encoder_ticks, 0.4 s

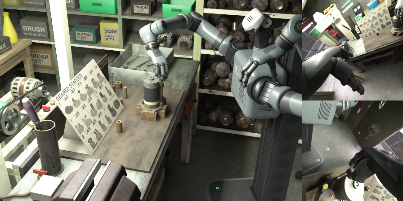R joints 101 71 -75 101 145 -76 -58, 493 -81 1028, 0 4 -100, -34 94 4, 19, tips 17 29 124, 25 64 124, 6 64 124, -13 40 67. L joints -66 83 136 114 126 -115 25, 207 421 1249, 0 1 -100, -100 0 0, 96, tips 17 13 122, 29 -106 123, 6 -107 125, -18 -107 121. Torso joints 515. Base. Camera 675 1584 1848, -7 -87 -49, -100 8 -1
3196,2854,1200,3201,3700,1183,1391,19,17,29,124,25,64,124,6,64,124,-13,40,67,1302,2994,3598,3349,3476,737,2327,96,17,13,122,29,-106,123,6,-107,125,-18,-107,121,515,0,0,2048

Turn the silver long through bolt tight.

3175,2737,1237,3067,3723,983,1181,19,17,29,124,25,64,124,6,65,124,-13,40,66,1302,2993,3598,3349,3477,737,2327,96,17,13,122,29,-106,123,6,-107,125,-18,-107,121,516,0,0,2048
